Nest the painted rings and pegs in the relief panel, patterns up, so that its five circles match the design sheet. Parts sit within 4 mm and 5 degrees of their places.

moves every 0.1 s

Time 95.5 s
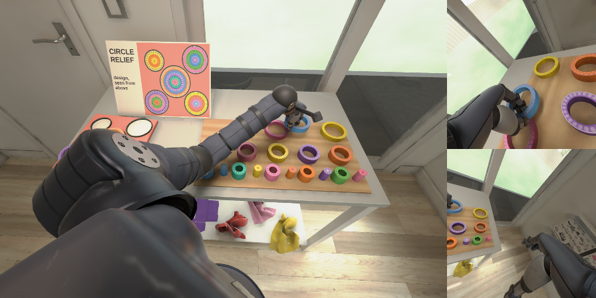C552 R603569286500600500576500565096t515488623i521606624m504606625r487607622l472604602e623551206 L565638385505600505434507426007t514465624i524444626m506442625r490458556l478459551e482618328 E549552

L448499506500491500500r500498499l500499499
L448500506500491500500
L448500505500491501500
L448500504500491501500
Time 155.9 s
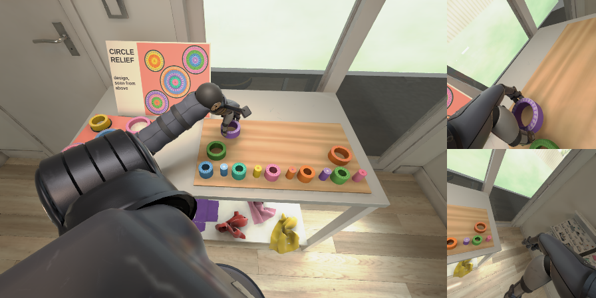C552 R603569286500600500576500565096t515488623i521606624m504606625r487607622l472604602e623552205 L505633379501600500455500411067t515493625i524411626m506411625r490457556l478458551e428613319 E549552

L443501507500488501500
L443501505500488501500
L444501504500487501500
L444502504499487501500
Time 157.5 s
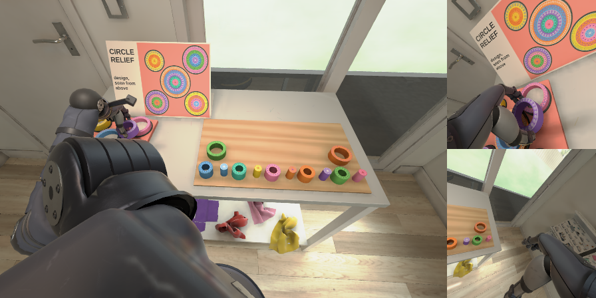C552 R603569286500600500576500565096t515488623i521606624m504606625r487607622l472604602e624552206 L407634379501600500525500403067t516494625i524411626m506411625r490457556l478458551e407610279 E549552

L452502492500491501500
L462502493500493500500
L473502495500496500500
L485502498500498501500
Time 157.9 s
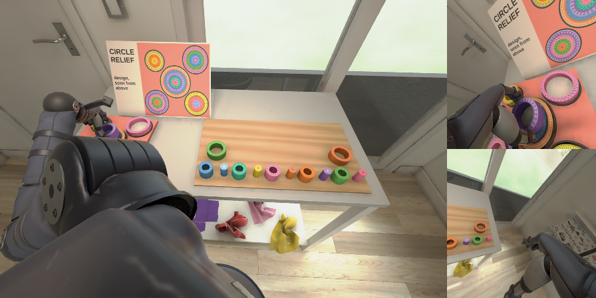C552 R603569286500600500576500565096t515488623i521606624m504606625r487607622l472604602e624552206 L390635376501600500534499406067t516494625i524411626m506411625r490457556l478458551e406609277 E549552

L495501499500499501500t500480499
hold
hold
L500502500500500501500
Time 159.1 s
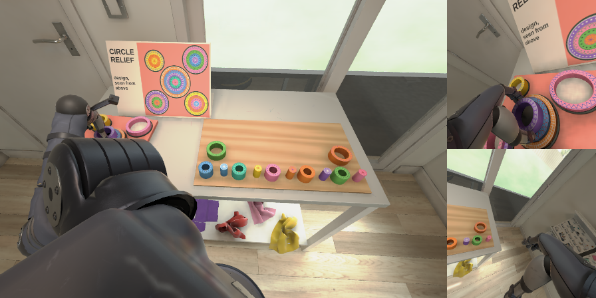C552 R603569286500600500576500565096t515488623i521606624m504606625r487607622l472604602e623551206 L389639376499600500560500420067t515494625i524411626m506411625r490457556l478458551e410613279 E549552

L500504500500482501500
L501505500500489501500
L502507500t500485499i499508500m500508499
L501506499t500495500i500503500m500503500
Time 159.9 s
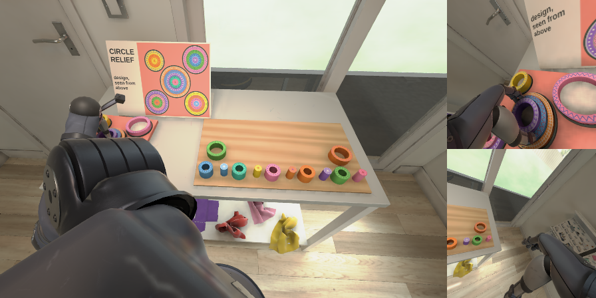C552 R603569286500600500576500565096t515488623i521606624m504606625r487607622l472604602e624551206 L389642376499600499573501431073t515497625i524409626m506409625r490457556l478458551e412615281 E549552

L500500499t500507500i500494500m500494500r500502504l501502504
Ll500501503
Lr500502507l501502506
L500498500r500500504l500501503
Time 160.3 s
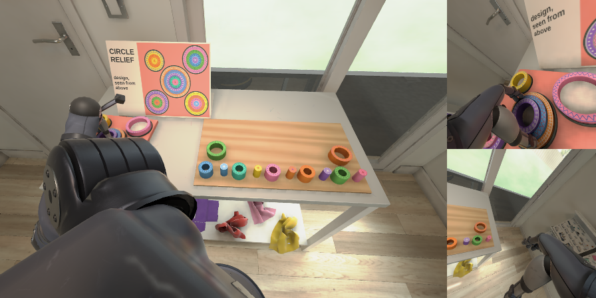C552 R603569286500600500576500565096t515488623i521606624m504606625r487607622l472604602e624551206 L389642376499600499572501431086t515503625i524403626m506403625r490459560l478460555e413616281 E549552

L503490501r500500504l500500503
L510481502500502499500l500500502
L528484505500507499500r500500502
L546492508500511500500r500500502
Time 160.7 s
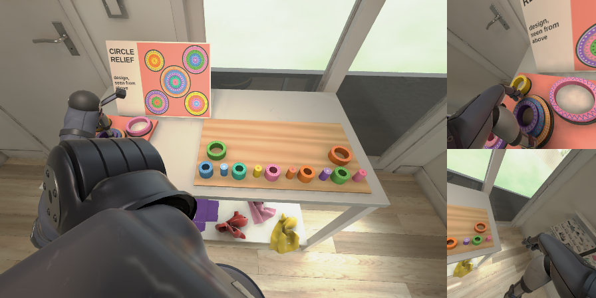C552 R603569286500600500576500565096t515488623i521606624m504606625r487607622l472604602e624551206 L395637377499600500569500428086t515504625i524403626m506403625r490459564l478461558e412615282 E549552

L555498509500513500500l501500501e504503506
L556499508500513500500r500501501e503502507
L556500507500514500500
L556501506500515499500
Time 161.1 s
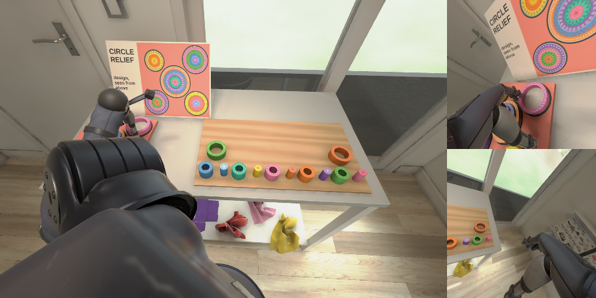C552 R603569286500600500576500565096t515488623i521606624m504606625r487607622l472604602e623551206 L418636380498600500554501416086t515504625i524403626m506403625r490460566l479461559e414616286 E549552

L556500505500515499500
L556500505500515499500
L556500504500515499500e505500517
L557500503500516500500
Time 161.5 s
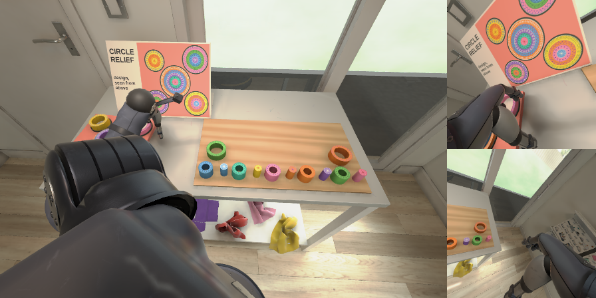C552 R603569286500600500576500565096t515488623i521606624m504606625r487607622l472604602e623551206 L443636382499600500534501406086t515504625i524403626m506403625r490460566l479461559e417618292 E549552

L556500502500516500500
L556500502500516499500
L556500501499516499500
L556500500500517499500
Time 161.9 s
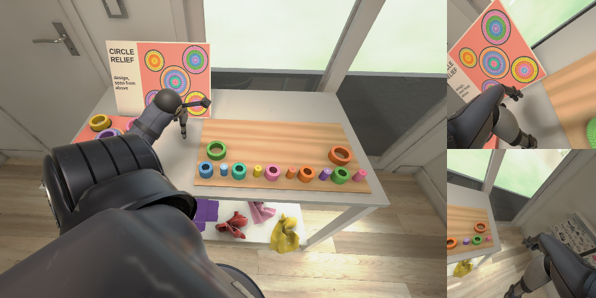C552 R603569286500600500576500565096t515488623i521606624m504606625r487607622l472604602e623551206 L467637383499600500511500401086t515504625i524403626m506403625r490460566l479461559e421618301 E549552

L556500499500517499500
L556500498500516499500
L557500497500516499500
L557500497500516499500e521499526
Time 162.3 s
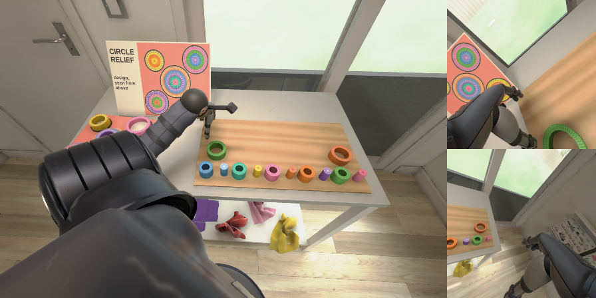C552 R603569286500600500576500565096t515488623i521606624m504606625r487607622l472604602e624551206 L491637382499600500486500401086t515504625i524403626m506403625r490460566l479461559e429618312 E549552

L556499496500516499500
L556500495500515499500
L556500494500515499500
L556500493500515500500
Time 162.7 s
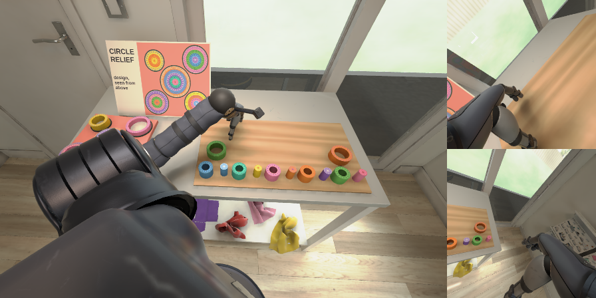C552 R603569286500600500576500565096t515488623i521606624m504606625r487607622l472604602e624551206 L515637380499600500464500407086t515504625i524403626m506403625r490460566l479461559e441619322 E549552

L556500492500514499500
L556500491500514499500
L556500491500513499500
L555499490500513499500
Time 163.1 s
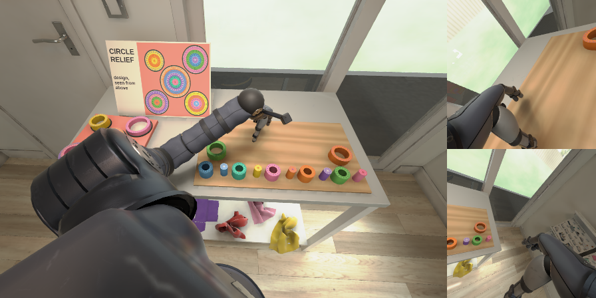C552 R603569286500600500576500565096t515488623i521606624m504606625r487607622l472604602e623551206 L539637376499600500446500416086t515504625i524403626m506403625r490460566l479461559e458619327 E549552

L555500489500513499500
L555500488500512499500
L555500487500511499500
L555500486500511499500
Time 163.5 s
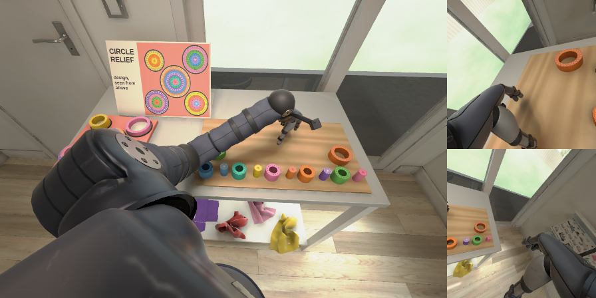C552 R603569286500600500576500565096t515488623i521606624m504606625r487607622l472604602e623551206 L563637371499600500431500427086t515504625i524403626m506403625r490460566l479461559e476618329 E549552

L555500485500511499500
L554499485500511500500
L554500484500510500500
L553500484500509499500
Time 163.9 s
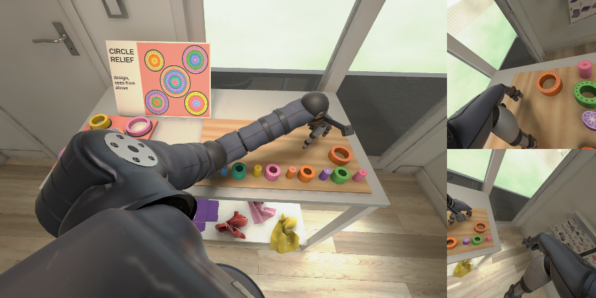C552 R603569286500600500576500565096t515488623i521606624m504606625r487607622l472604602e623551206 L587637365499600500421499439086t515504625i524403626m506403625r490460566l479461559e495614329 E549552

L550500483500509499500e536482498
L546500484500508499500e532479501
L536501488500506499500e526483498
L526502491500504499500e520489495
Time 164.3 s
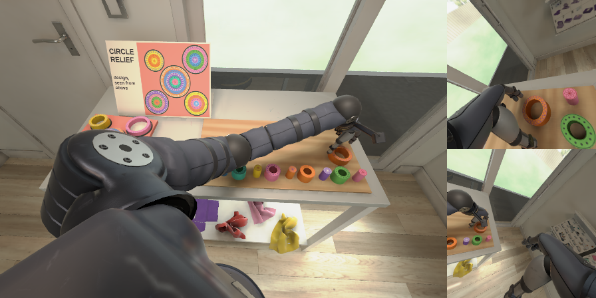C552 R603569286500600500576500565096t515488623i521606624m504606625r487607622l472604602e623551206 L606637359499600500414499449086t515504625i524403626m506403625r490460566l479461559e509606328 E549552

L513501495
L504501498
hold
hold
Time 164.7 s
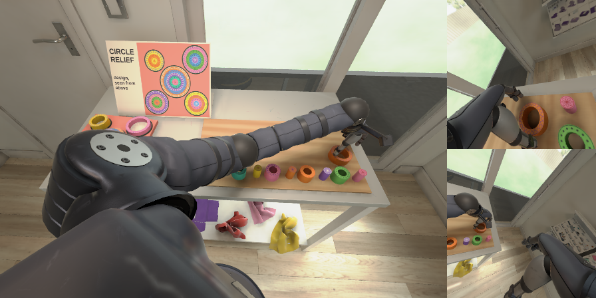C552 R603569286500600500576500565096t515488623i521606624m504606625r487607622l472604602e623551206 L610637357500600500413500450086t515504625i524403626m506403625r490460566l479461559e512604327 E549552

hold
hold
L500508501
L499517501
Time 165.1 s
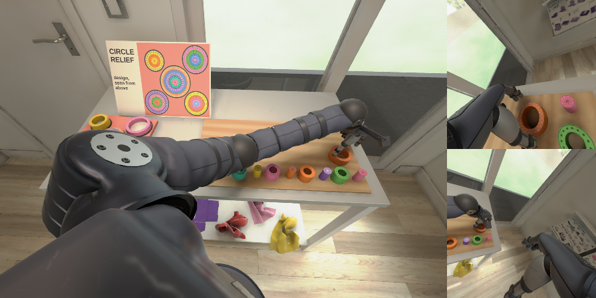C552 R603569286500600500576500565096t515488623i521606624m504606625r487607622l472604602e623551206 L610640358500600500413500450086t515504625i524403626m506403625r490460566l479461559e512605327 E549552

L499521500
L500518500
L500511500
hold
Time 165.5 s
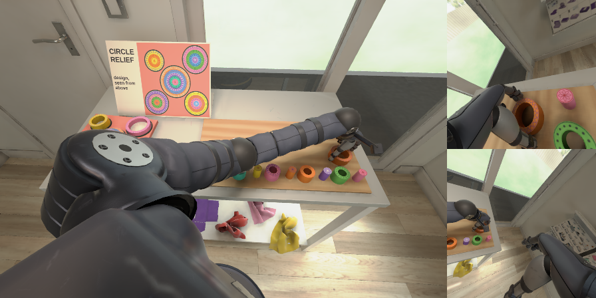C552 R603569286500600500576500565096t515488623i521606624m504606625r487607622l472604602e623551206 L609646358500600500413500450086t515504625i524403626m506403625r490460566l479461559e511606325 E549552

hold
Lt500496500i500503500m500504500
Lt500489500i500511500m500511500
Lt500495501i499502500m500503500
Lt500499500i500501500m500502500
